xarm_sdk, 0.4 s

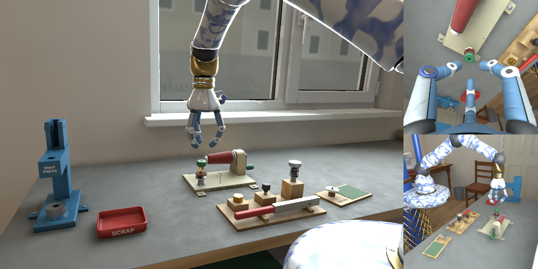R 621 -75 147, 0 0 -100, -96 30 -1, 37, tips 0 -27 146, 23 13 146, -23 13 146. Base. Camera 58 356 325, 78 -59 -22, -60 -80 3
arm.set_servo_cartesian([621.3, -75.4, 146.8, -179.7, -0.2, -107.2])
arm.set_gripper_position(224)
arm.move_thumb(0.0, -27.1, 146.0)
arm.move_index(23.0, 13.4, 146.3)
arm.move_middle(-23.2, 13.0, 146.5)
base.move(0.0, 0.0, 0.0)

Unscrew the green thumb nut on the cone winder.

arm.set_servo_cartesian([623.2, -76.3, 128.7, -179.7, -0.2, -107.2])
arm.set_gripper_position(229)
arm.move_thumb(0.0, -26.9, 145.8)
arm.move_index(23.5, 13.9, 146.4)
arm.move_middle(-23.8, 13.1, 146.4)
base.move(-0.1, -0.2, 0.0)
